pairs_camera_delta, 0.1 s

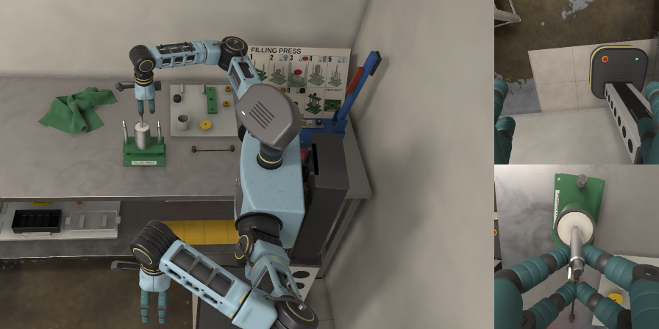R -347 -188 1664, -11 62 78, -21 -78 59, 5, tips 19 -10 130, 19 11 130, -19 5 130, -19 -5 130. L -204 289 1107, -10 62 78, 2 -78 63, 112, tips 19 66 131, 19 -66 131, -19 -66 131, -19 66 131. Base. Camera 1450, 10 -62 -78

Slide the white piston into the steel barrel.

R: position x=-2 y=+13 z=+16 rotation rx=+0.0 ry=+0.0 rz=+0.0 grip=-5 thumb thumb_x=+0 thumb_y=+18 thumb_z=-9 index index_x=+0 index_y=-28 index_z=-17 middle middle_x=+0 middle_y=-25 middle_z=-17 ring ring_x=+0 ring_y=+26 ring_z=-17 | L: position x=+0 y=+0 z=+0 rotation rx=+0.0 ry=+0.0 rz=+0.0 | base forward=+0 left=+0 turn_left=+0.0
